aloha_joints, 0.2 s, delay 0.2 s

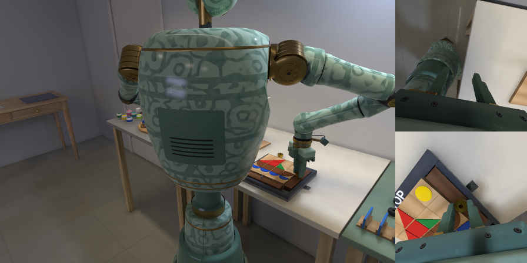R joints 26 77 -79 130 60 -73 -32, 200 -329 60, 0 -1 -100, -89 -46 0, 25. L joints 57 37 -98 123 79 -99 -5, 273 126 86, 1 1 -100, 81 -58 1, 49. Torso joints 451. Base. Camera -774 -186 628, 89 25 -38, 25 -97 -4
[0.988, 0.648, -1.705, 2.140, 1.382, -1.733, -0.082, 0.44, 0.456, 1.347, -1.373, 2.273, 1.050, -1.269, -0.564, 0.23, 0.451, 0.000, 0.000, 0.000]

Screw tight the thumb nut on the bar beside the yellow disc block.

[0.988, 0.648, -1.705, 2.140, 1.382, -1.734, -0.081, 0.45, 0.384, 1.343, -1.289, 2.268, 1.057, -1.280, 0.365, 0.14, 0.451, 0.000, 0.000, 0.000]
